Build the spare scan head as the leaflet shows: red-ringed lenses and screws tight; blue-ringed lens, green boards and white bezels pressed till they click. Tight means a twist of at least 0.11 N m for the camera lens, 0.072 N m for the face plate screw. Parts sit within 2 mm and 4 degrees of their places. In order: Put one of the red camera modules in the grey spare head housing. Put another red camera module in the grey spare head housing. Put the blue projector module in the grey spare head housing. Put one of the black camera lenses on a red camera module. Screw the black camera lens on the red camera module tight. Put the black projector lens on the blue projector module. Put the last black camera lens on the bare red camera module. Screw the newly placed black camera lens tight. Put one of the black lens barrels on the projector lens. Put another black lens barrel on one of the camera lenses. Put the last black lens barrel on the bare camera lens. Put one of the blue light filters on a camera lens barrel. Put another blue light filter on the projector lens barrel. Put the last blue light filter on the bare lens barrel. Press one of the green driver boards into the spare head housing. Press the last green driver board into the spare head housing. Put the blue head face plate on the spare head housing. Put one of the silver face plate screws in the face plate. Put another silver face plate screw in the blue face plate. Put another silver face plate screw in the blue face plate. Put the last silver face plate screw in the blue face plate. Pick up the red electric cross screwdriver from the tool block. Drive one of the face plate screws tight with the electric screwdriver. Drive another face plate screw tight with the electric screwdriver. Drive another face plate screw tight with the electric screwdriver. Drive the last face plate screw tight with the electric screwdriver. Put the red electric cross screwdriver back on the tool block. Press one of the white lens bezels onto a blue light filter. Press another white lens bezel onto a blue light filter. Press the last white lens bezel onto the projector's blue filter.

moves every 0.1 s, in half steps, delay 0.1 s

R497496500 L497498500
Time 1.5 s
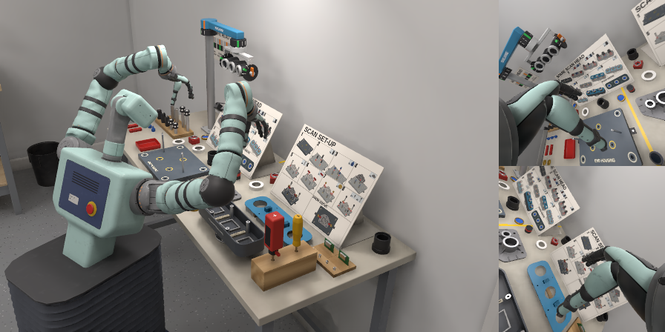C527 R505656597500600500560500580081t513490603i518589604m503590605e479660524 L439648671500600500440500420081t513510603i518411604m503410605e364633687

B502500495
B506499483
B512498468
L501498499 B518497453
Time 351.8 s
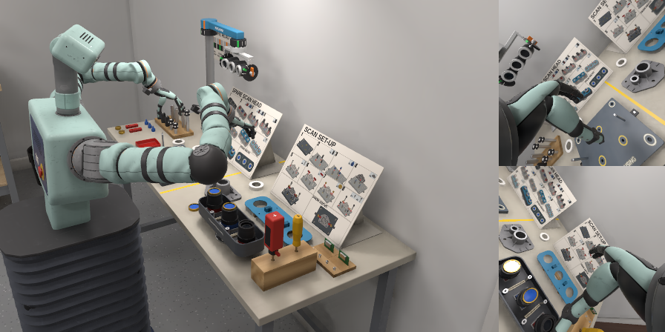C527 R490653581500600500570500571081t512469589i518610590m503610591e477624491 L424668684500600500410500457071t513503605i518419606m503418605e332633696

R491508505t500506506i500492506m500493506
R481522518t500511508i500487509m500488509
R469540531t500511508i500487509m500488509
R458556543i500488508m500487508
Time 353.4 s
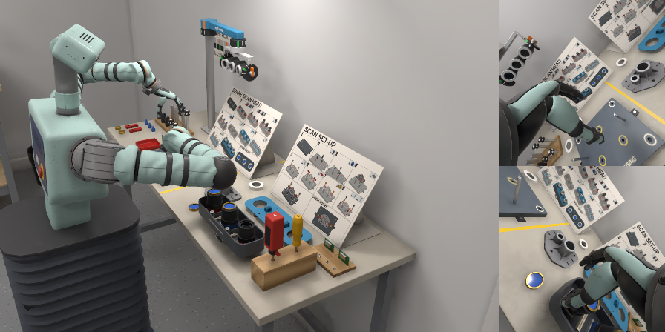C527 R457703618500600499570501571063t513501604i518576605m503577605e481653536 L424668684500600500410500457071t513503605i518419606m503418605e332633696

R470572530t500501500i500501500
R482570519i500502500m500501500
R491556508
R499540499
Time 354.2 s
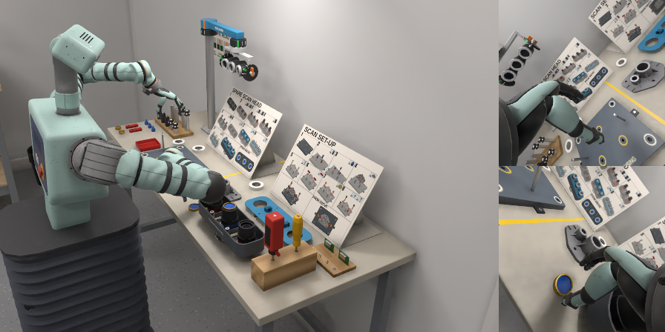C527 R451724624500600500570500571061t513502604i518576605m503577605e473669544 L424668684500600500410500457071t513503605i518419606m503418605e332633696

hold
hold
R499496496
R500494494
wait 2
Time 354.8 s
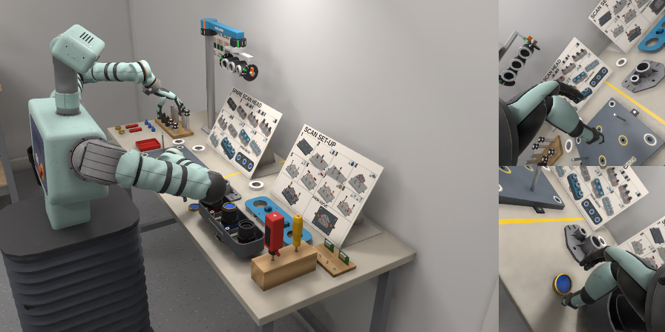C527 R451723624500600500570500571061t513502604i518576605m503577605e474669544 L424668684500600500410500457071t513503605i518419606m503418605e332633696

R499500499
R499514499
R500528500
R500538500
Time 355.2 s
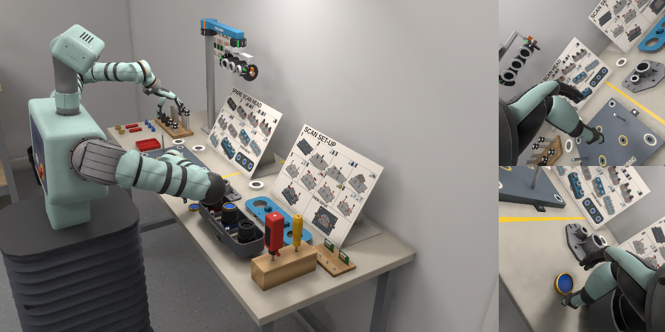C527 R451726624500600500570500571061t513502604i518576605m503577605e473670544 L424668684500600500410500457071t513503605i518419606m503418605e332633696

R500540500501502499500
R499530499
R500518497
hold
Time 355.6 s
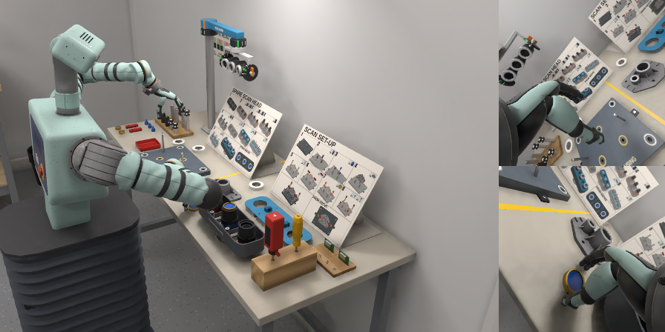C527 R451734624500600500571500570061t513502604i518576605m503577605e471675544 L424668684500600500410500457071t513503605i518419606m503418605e332633696

hold
hold
R499498499t500505500i500495500m500495500
hold
Rt500505500m500495500
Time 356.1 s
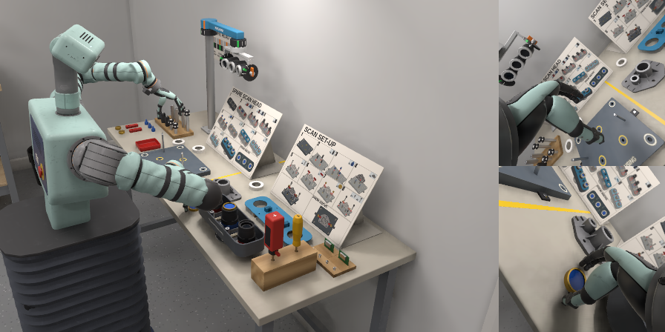C527 R451735624500600500571500570057t513504605i518574605m504574605e470675543 L424668684500600500410500457071t513503605i518419606m503418605e332633696

Rt500505500i500495500m500495500
Rt500504500i500495500m500495500
Rt500504500i500495500m500495500
Rt500504500i500495500m500495500
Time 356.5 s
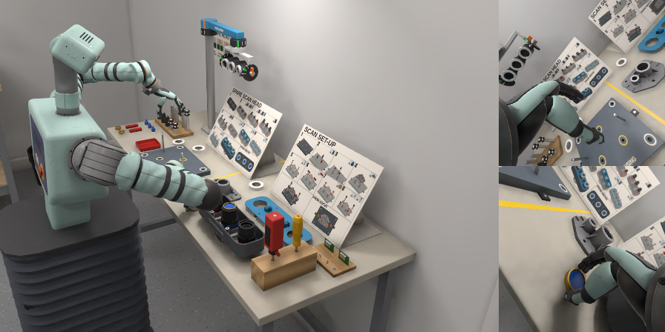C527 R451735624500600500571500570046t513510605i518568605m504568605e470675543 L424668684500600500410500457071t513503605i518419606m503418605e332633696

Rt500504500i500495500m500495500
Rt500504500i500495500m500495500
Rt500499500i501500500m500495500
Rt500504500i500498500m500499500
Rt500510499i500495499m500499499
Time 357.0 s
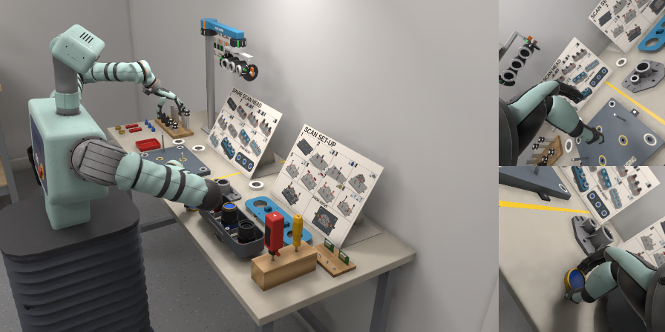C527 R451735624500600500571500570040t513511605i518564606m504563606e470675543 L424668684500600500410500457071t513503605i518419606m503418605e332633696

Rt501516498i499491499m500498499
Rm500496499
Rt501515498i500490498m500494499
Ri500489498
hold
Rt501510498i499493499m500496499
hold
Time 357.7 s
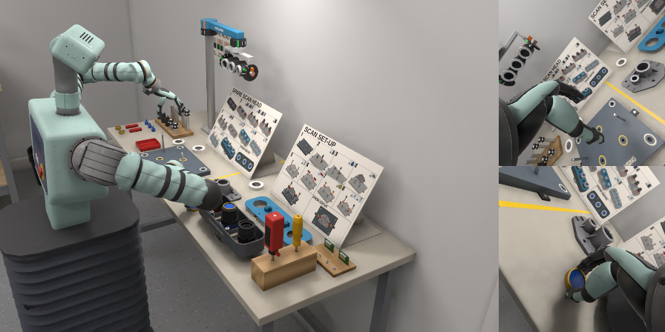C527 R451735624500600500571500570037t513513605i518563606m503563605e470675543 L424668684500600500410500457071t513503605i518419606m503418605e332633696

hold
R499486496
R499464496e511478503
R500440492
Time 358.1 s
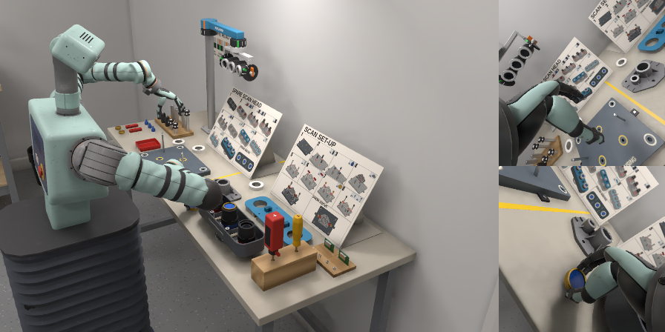C527 R451733624500600500571500570038t513513604i518563606m503563605e471675543 L424668684500600500410500457071t513503605i518419606m503418605e332633696

R502418479
R506410465t500512498i500492498
R509410454t500514498i500491498e531444466
R512412445t501515498i500490498m501495499
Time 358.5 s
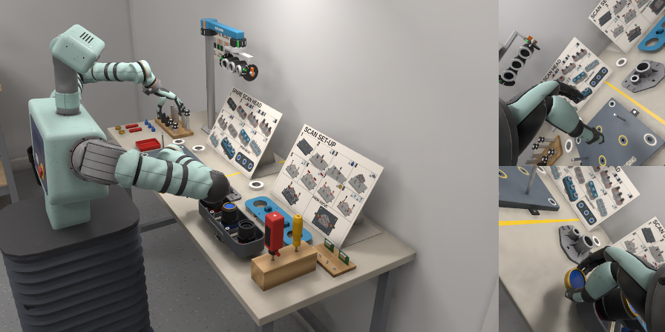C527 R452715619500600501571499570038t513513604i518563605m503563605e476667540 L424668684500600500410500457071t513503605i518419606m503418605e332633696

R515416440
R523422439
R532428438
R547446436499498501500
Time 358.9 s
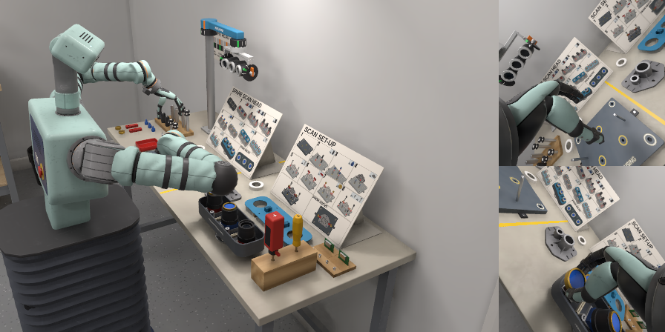C527 R457698606501600501571499571037t513513604i518563605m504563605e482654529 L424668684500600500410500457071t513503605i518419606m503418605e332633696

R565472438
R575492437
R575500434
R571498430
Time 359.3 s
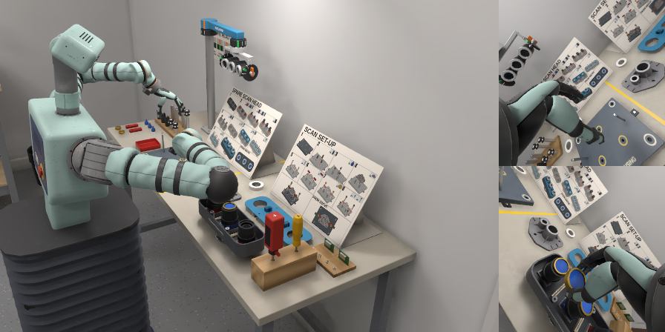C527 R472693593500600501570500571037t513513604i518563605m504563605e483647508 L424668684500600500410500457071t513503605i518419606m503418605e332633696

R567492425
R561488422
R556488419
R555494417
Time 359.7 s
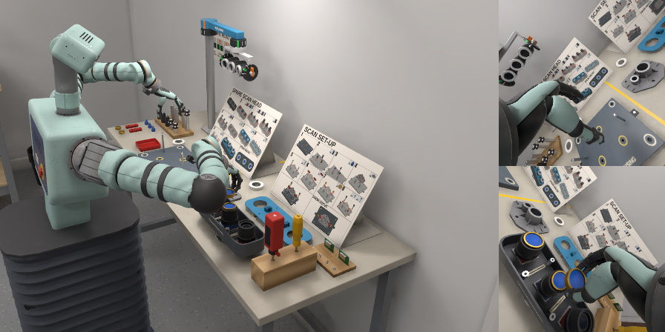C527 R487692576500600501570500571037t513513604i518563605m504563605e476641487 L424668684500600500410500457071t513503605i518419606m503418605e332633696

R555502417
R548518429
R532540449
R518548470499500499500
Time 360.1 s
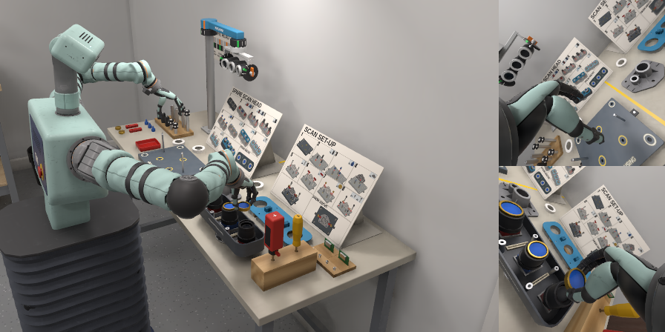C527 R498695560500600501570500571037t513513604i518563605m504563605e467634473 L424668684500600500410500457071t513503605i518419606m503418605e332633696

R506540486
R499526496t502513498i499492499
Rt502511499i499494499m500496499
hold
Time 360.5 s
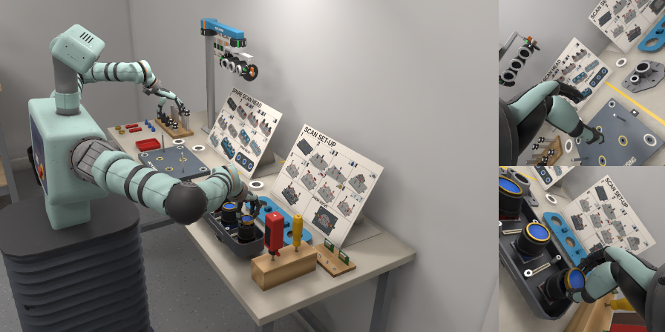C527 R500703557500600500570500571038t513513604i518563605m504563605e466638471 L424668684500600500410500457071t513503605i518419606m503418605e332633696

Ri499493499
hold
R499498501
hold
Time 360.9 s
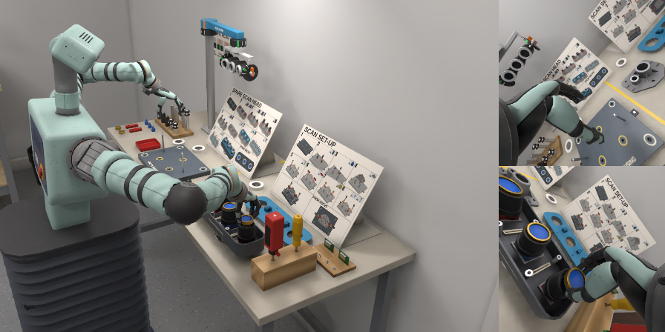C527 R500703557500600500570500571038t514513605i518563605m504563605e466638471 L424668684500600500410500457071t513503605i518419606m503418605e332633696

R497500500
R497504500497500500500
R497508503
R497510503499500501500t499511499
